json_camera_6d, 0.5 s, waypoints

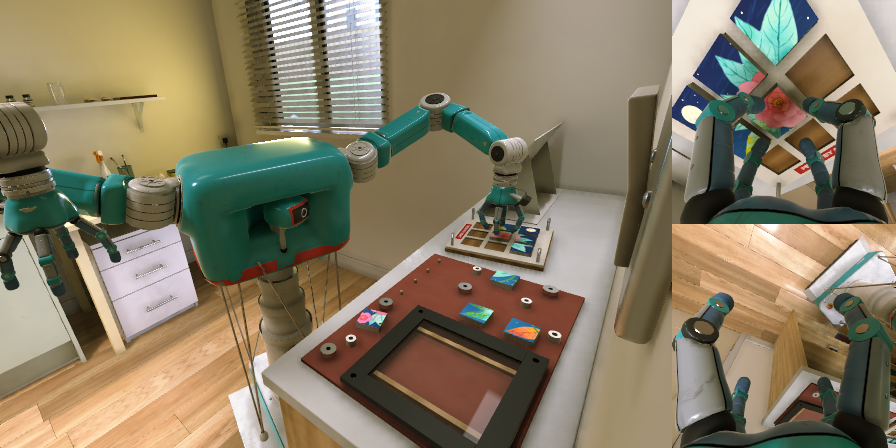R -426 71 538, 8 92 39, 87 -25 42, 120, tips 0 -67 123, 66 0 123, 0 66 123, -66 0 123. L 466 8 972, 8 92 38, -57 35 -74, 53, tips 0 33 123, 33 0 123, 0 -33 123, -33 0 123. Base. Camera 472, -8 -92 -38
{"right": {"position": [-0.426, 0.071, 0.538], "rotation": [-0.486, -0.303, 0.820, 0.870, -0.254, 0.421], "gripper": 0.120, "thumb": [0.000, -0.067, 0.123], "index": [0.066, 0.000, 0.123], "middle": [0.000, 0.066, 0.123], "ring": [-0.066, 0.000, 0.123]}, "left": {"position": [0.466, 0.008, 0.972], "rotation": [0.821, 0.155, -0.549, -0.565, 0.355, -0.745], "gripper": 0.053, "thumb": [0.000, 0.033, 0.123], "index": [0.033, 0.000, 0.123], "middle": [0.000, -0.033, 0.123], "ring": [-0.033, 0.000, 0.123]}, "base": [0.000, 0.000, 0.000]}

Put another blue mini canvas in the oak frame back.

{"right": {"position": [-0.426, 0.070, 0.538], "rotation": [-0.486, -0.303, 0.820, 0.870, -0.255, 0.421], "gripper": 0.120, "thumb": [0.000, -0.067, 0.123], "index": [0.066, 0.000, 0.124], "middle": [0.000, 0.066, 0.124], "ring": [-0.066, 0.000, 0.124]}, "left": {"position": [0.377, 0.011, 0.896], "rotation": [0.834, 0.145, -0.532, -0.545, 0.358, -0.758], "gripper": 0.058, "thumb": [0.000, 0.035, 0.123], "index": [0.035, 0.000, 0.123], "middle": [0.000, -0.036, 0.123], "ring": [-0.035, 0.000, 0.123]}, "base": [0.000, 0.000, 0.000]}
